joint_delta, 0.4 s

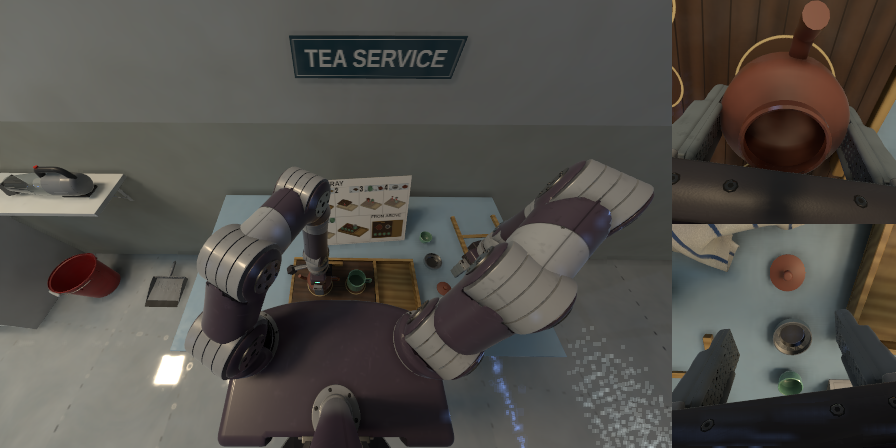R joints 47 24 36 101 0 19 -64, 294 -442 197, 0 0 -100, -29 96 0, 83. L joints -29 38 44 103 0 -5 -62, 296 58 85, -1 1 -100, 100 -2 -1, 89. Torso joints 847. Base. Head 0 57. Camera 12 -2 910, 54 0 -84, 0 -100 0

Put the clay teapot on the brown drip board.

R500499500501501500499500 L499544509463499482502488 B500500500
